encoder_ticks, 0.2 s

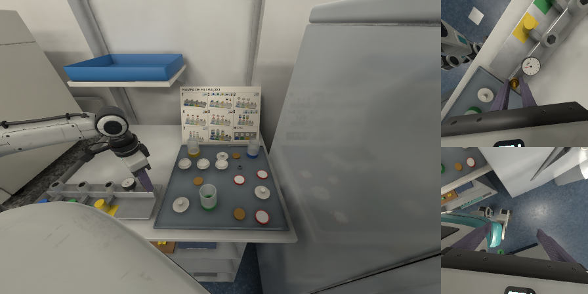R joints -8 113 70 141 152 -103 75, 161 -243 1179, 0 0 -100, 0 -100 0, 128. L joints 87 104 -93 130 86 -85 -166, 273 431 935, 0 0 -100, 22 98 0, 26. Torso joints 396. Base. Head 31 40. Camera 143 45 1375, 65 40 -64, 52 -85 0
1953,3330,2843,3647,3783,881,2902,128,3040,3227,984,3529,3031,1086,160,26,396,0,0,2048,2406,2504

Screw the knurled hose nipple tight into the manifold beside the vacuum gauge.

1954,3329,2843,3648,3783,881,2902,128,3039,3228,984,3531,3030,1085,163,41,396,0,0,2048,2406,2504
